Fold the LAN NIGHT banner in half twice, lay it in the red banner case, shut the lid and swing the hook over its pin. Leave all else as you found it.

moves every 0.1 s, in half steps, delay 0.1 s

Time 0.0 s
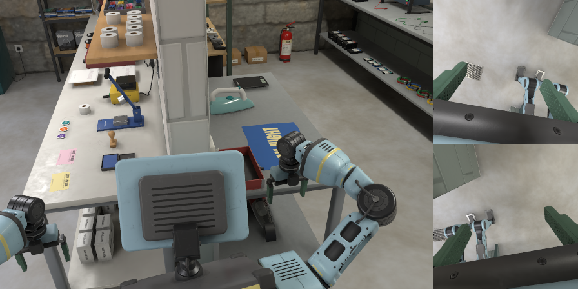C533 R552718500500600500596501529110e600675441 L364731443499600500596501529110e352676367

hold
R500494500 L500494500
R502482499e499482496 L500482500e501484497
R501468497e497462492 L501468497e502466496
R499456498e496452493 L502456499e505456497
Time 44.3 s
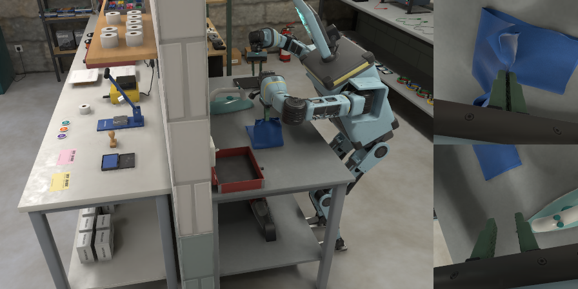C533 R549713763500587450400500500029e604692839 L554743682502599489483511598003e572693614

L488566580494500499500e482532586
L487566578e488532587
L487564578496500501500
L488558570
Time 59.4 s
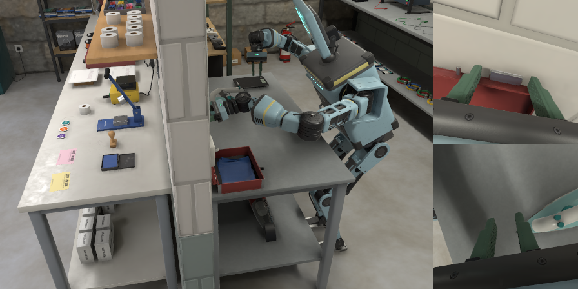C533 R549714763500587450400500500029e604692839 L469703617405526484483500599070e586696585

hold
hold
L500500500500500500474
hold
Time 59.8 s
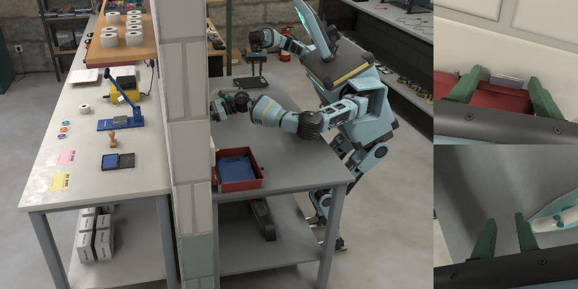C533 R549713763500587450400500500029e604692839 L468703617405526484484500599070e586696586

hold
hold
hold
L499502498500500500494
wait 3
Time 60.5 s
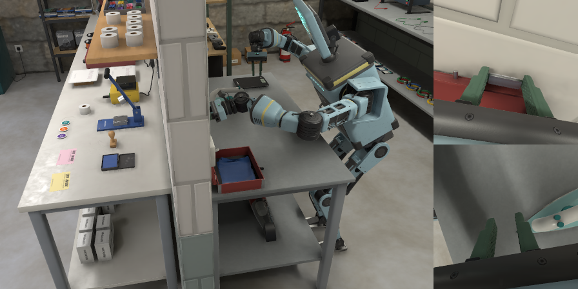C533 R549714763500587450400500500029e604692839 L468703617405526484484500599050e586696586

R495502482497504499496 L518498502501500494500
R492502462496508501492 L538494506502500489500
R488504441494508502500 L558494508503498486500
R482504426494508502497 L571496510504498488500e530484466
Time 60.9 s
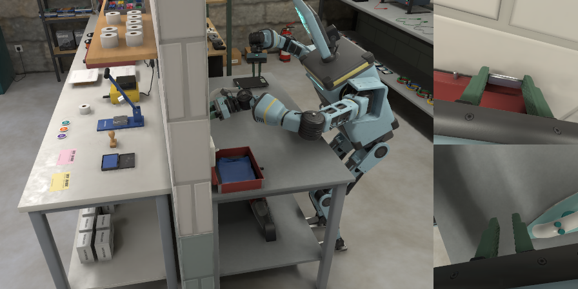C533 R547714755497585448400500504021e599693837 L476702619406532484484501599050e589694582

R479506413494508502500 L585504513504498488500e535486463
R477508403494508502496 L594510515504498488500e539496460
R476508398494508502500 L595520514504500488500e538500463
R476508398494508502496 L593530513506500487500e536502467
